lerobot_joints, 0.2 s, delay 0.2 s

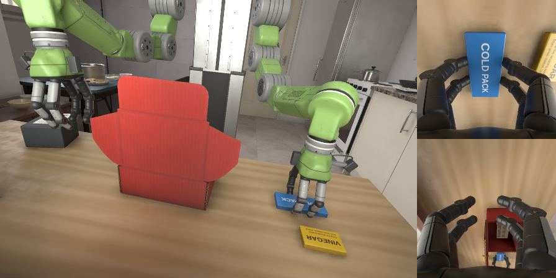R joints 6 21 56 37 127 147 -62, 613 -223 924, 3 10 -99, -100 1 -3, 34, tips 19 -25 146, 18 25 146, -18 25 147, -18 -25 146. L joints 17 7 42 53 136 126 -61, 537 333 764, 0 -1 -100, 100 1 0, 50, tips 19 30 146, 18 -35 146, -18 -35 146, -18 31 146. Torso joints 659. Base. Camera 1007 158 1103, -91 -14 -40, -19 98 9
{"right_j1.pos": 5.7, "right_j2.pos": 20.8, "right_j3.pos": 56.3, "right_j4.pos": 36.6, "right_j5.pos": 127.2, "right_j6.pos": 147.2, "right_j7.pos": -62.1, "right_grip.pos": 27, "right_thumb_x.pos": 18.8, "right_thumb_y.pos": -24.7, "right_thumb_z.pos": 146.3, "right_index_x.pos": 18.4, "right_index_y.pos": 24.9, "right_index_z.pos": 146.2, "right_middle_x.pos": -18.4, "right_middle_y.pos": 24.9, "right_middle_z.pos": 146.6, "right_ring_x.pos": -18.4, "right_ring_y.pos": -24.6, "right_ring_z.pos": 146.2, "left_j1.pos": 16.8, "left_j2.pos": 6.5, "left_j3.pos": 42.0, "left_j4.pos": 52.6, "left_j5.pos": 135.8, "left_j6.pos": 126.2, "left_j7.pos": -61.0, "left_grip.pos": 39, "left_thumb_x.pos": 18.6, "left_thumb_y.pos": 30.2, "left_thumb_z.pos": 146.4, "left_index_x.pos": 18.4, "left_index_y.pos": -35.3, "left_index_z.pos": 146.0, "left_middle_x.pos": -18.4, "left_middle_y.pos": -34.8, "left_middle_z.pos": 146.2, "left_ring_x.pos": -18.4, "left_ring_y.pos": 30.7, "left_ring_z.pos": 146.1, "t1.pos": 658.8, "forward.pos": 0.0, "left.pos": 0.0, "turn_left.pos": 0.0}

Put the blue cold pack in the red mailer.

{"right_j1.pos": 5.7, "right_j2.pos": 20.7, "right_j3.pos": 56.6, "right_j4.pos": 36.6, "right_j5.pos": 127.1, "right_j6.pos": 147.3, "right_j7.pos": -62.2, "right_grip.pos": 27, "right_thumb_x.pos": 18.8, "right_thumb_y.pos": -24.8, "right_thumb_z.pos": 146.2, "right_index_x.pos": 18.4, "right_index_y.pos": 25.0, "right_index_z.pos": 146.1, "right_middle_x.pos": -18.4, "right_middle_y.pos": 25.0, "right_middle_z.pos": 146.6, "right_ring_x.pos": -18.4, "right_ring_y.pos": -24.7, "right_ring_z.pos": 146.2, "left_j1.pos": 16.8, "left_j2.pos": 4.7, "left_j3.pos": 47.6, "left_j4.pos": 53.1, "left_j5.pos": 131.9, "left_j6.pos": 132.5, "left_j7.pos": -65.5, "left_grip.pos": 28, "left_thumb_x.pos": 18.5, "left_thumb_y.pos": 17.4, "left_thumb_z.pos": 142.8, "left_index_x.pos": 18.4, "left_index_y.pos": -14.2, "left_index_z.pos": 141.1, "left_middle_x.pos": -18.4, "left_middle_y.pos": -12.7, "left_middle_z.pos": 141.2, "left_ring_x.pos": -18.4, "left_ring_y.pos": 11.2, "left_ring_z.pos": 140.6, "t1.pos": 658.8, "forward.pos": 0.0, "left.pos": 0.0, "turn_left.pos": 0.0}
